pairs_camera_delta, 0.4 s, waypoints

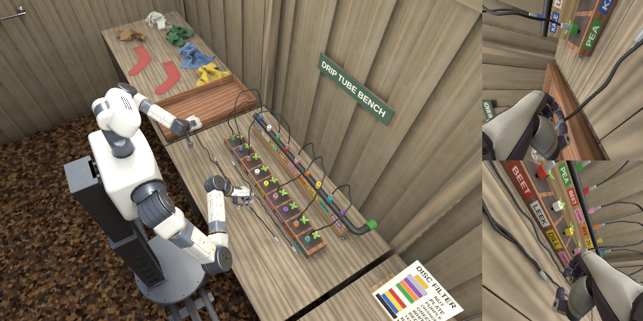R 23 215 1489, 29 83 47, 85 -46 27, 11, tips 17 28 106, 17 66 108, 6 43 74, -10 40 66, -21 39 60. L -272 -182 1746, -32 7 95, -85 42 -32, 1, tips 17 -35 105, 19 -57 108, 6 -45 62, -10 -43 56, -22 -42 50. Base. Camera 2204, -1 -60 -80

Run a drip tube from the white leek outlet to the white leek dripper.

R: position x=+0 y=+0 z=+0 grip=+1 thumb thumb_x=-1 thumb_y=-1 thumb_z=+1 index index_x=+0 index_y=+0 index_z=+0 middle middle_x=+0 middle_y=+0 middle_z=+0 ring ring_x=+0 ring_y=+0 ring_z=+0 little little_x=+0 little_y=+0 little_z=+0 | L: position x=+0 y=+0 z=+0 rotation rx=+0.0 ry=+0.0 rz=-0.1 grip=-1 thumb thumb_x=+2 thumb_y=-11 thumb_z=-6 index index_x=+2 index_y=+13 index_z=-8 middle middle_x=+0 middle_y=+0 middle_z=+0 ring ring_x=+0 ring_y=+0 ring_z=+0 little little_x=+0 little_y=+0 little_z=+0 | base forward=+0 left=+14 turn_left=+0.0
